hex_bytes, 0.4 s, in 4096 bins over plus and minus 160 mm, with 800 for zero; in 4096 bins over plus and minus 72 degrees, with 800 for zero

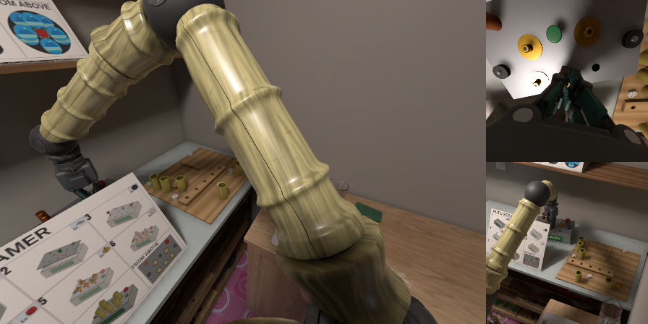R -491 440 414, 0 100 0, 75 0 66, 4. Base. Camera 572, 0 56 83, 100 0 0

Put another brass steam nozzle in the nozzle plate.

7FB7FD85D800800800FFF800800800
